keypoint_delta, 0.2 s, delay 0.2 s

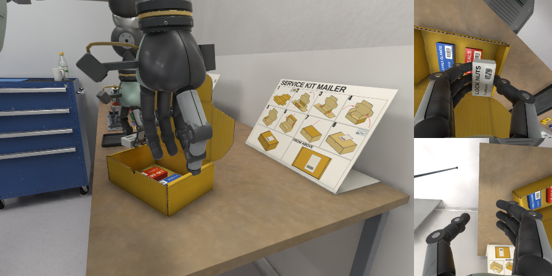R -31 111 282, 9 99 6, -52 0 86, 49, tips 0 -34 145, 23 32 146, 0 33 147, -23 33 147. L -182 186 571, 0 100 3, -84 -1 55, 31, tips 0 25 144, 23 -24 146, 0 -24 146, -23 -24 146. Base. Camera 310, 1 31 95, 100 -3 0

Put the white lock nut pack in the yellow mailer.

R500500500498500503503500496t500500500i500499500m500500500r500500500 L582522449512501487484500498t500472487i500517494m500518494r500518494 B500500500
